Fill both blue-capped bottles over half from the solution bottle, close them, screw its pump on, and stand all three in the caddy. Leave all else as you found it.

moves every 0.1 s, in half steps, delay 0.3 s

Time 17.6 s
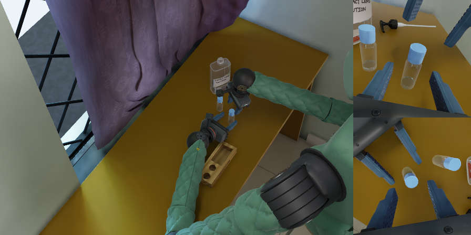C555 R533938565488599510457485589048e658915525 L531954563563530572575500434058e480907402

R502530500 L507498505500500500460
R502518500 L502498498500498500460
R502506498500500500500 L502498498500498500471
hold
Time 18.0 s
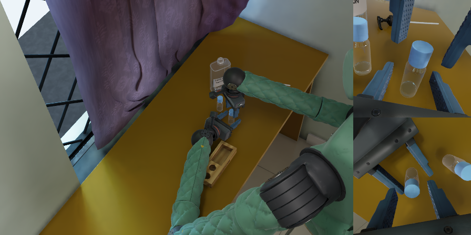C555 R532946565500600500456499590048e651914527 L535958568562531572575500434051e483909407

hold
hold
R502496500500500500460
R502496500500500500460 L502498498
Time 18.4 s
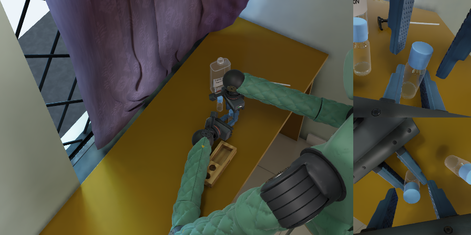C555 R532949565500600500456500590048e651914526 L535958568562531572576500435024e483909407

R502496498500500500460
R502498498500500500460
R502498500500500500477
hold
